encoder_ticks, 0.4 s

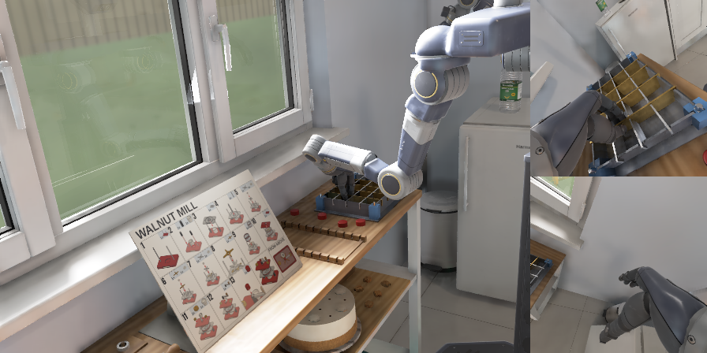R joints 75 84 -49 100 77 -96 18, 460 -374 422, 0 0 -100, 100 0 0, 96, tips 15 -12 123, 21 106 124, 4 106 125, -13 107 122, -28 104 102. L joints -4 28 6 66 37 -89 -78, 506 82 45, -3 -7 -100, -20 98 -6, 1, tips 15 -39 125, 24 -55 126, 7 -55 126, -10 -43 56, -22 -42 51. Torso joints 616. Base. Camera -590 1290 706, 74 -59 -33, -65 -75 -10
2896,3007,1486,3191,2925,954,2257,96,15,-12,123,21,106,124,4,106,125,-13,107,122,-28,104,102,2005,2368,2120,2802,2474,1040,1156,1,15,-39,125,24,-55,126,7,-55,126,-10,-43,56,-22,-42,51,616,0,0,2048

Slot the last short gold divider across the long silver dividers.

2896,3008,1486,3191,2926,954,2257,96,15,-12,123,21,106,124,4,106,125,-13,107,122,-28,104,102,2005,2367,2120,2801,2474,1040,1155,8,15,-36,125,24,-57,125,7,-59,126,-10,-43,56,-21,-41,51,616,0,0,2048
